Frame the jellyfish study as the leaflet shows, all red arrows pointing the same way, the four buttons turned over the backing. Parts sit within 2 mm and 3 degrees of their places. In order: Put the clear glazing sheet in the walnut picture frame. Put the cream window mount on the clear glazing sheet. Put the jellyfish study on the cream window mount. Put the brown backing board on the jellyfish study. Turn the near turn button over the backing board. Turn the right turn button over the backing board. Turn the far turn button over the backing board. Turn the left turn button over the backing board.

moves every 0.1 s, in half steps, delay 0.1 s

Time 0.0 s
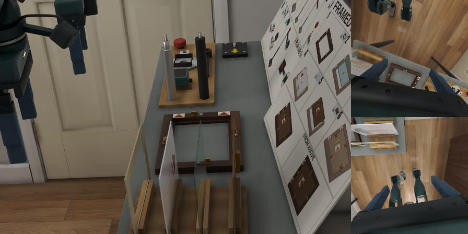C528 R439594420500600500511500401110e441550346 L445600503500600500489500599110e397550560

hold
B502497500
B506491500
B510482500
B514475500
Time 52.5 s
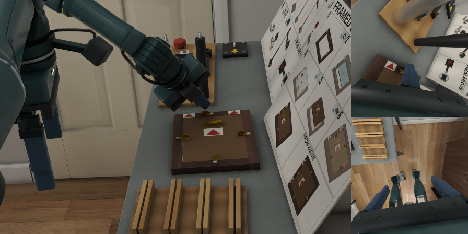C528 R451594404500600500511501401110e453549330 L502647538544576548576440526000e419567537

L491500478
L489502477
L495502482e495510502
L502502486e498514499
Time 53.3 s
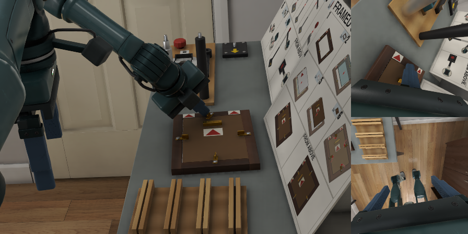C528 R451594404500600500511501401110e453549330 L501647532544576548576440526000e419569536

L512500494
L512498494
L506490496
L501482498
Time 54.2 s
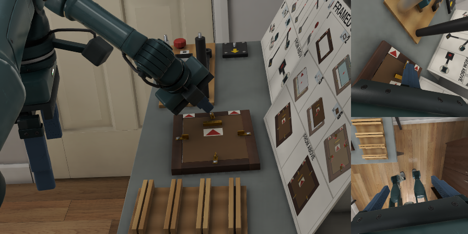C528 R451594404500600500511501401110e453549330 L503645530544576548576440526000e420568535

hold
L500480500
L496456498500500500540
L479436492
L460428487
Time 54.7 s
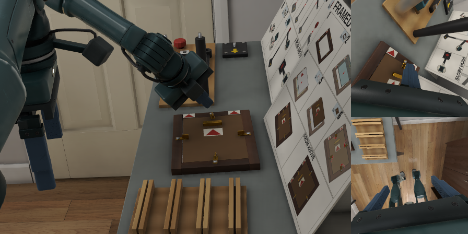C528 R451594404500600500511501401110e453549330 L503640530544576548576440526003e419567536

L437434483e458464533
L424446479
L416454475
L419458475
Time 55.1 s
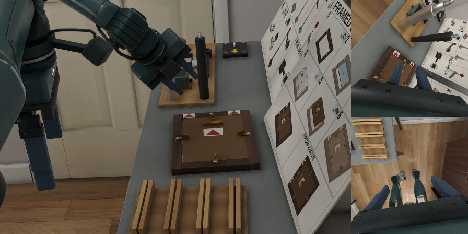C528 R451594404499600501511501401110e453549330 L491627527544576548576440526039e411560543

L433466479
L451474486
L474486494
hold
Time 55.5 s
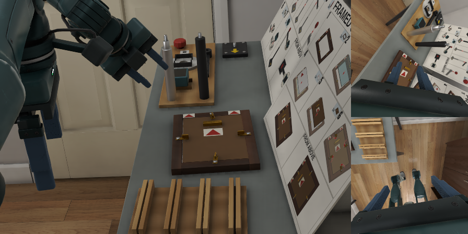C528 R451594404499600501511501401110e453549330 L477619522544576548575440526040e402558548

hold
hold
hold
hold
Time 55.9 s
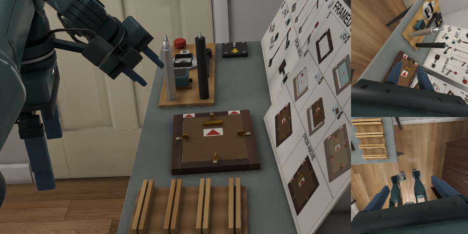C528 R451594404500600500511501401110e453549330 L476618522544576548576440526040e401558548

hold
hold
hold
hold
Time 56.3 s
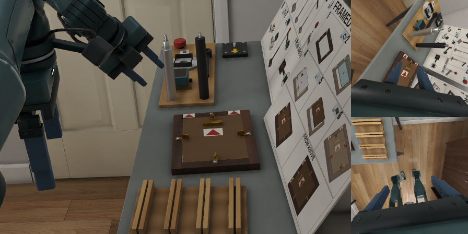C528 R451594404500600500511501401110e453549330 L476618522544576548576440526040e401558548

hold
hold
hold
hold
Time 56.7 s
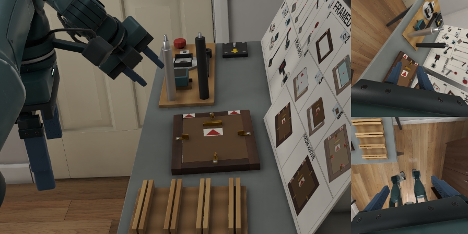C528 R451594404500600500511501401110e453549330 L476618522544576548576440526040e401558548

done
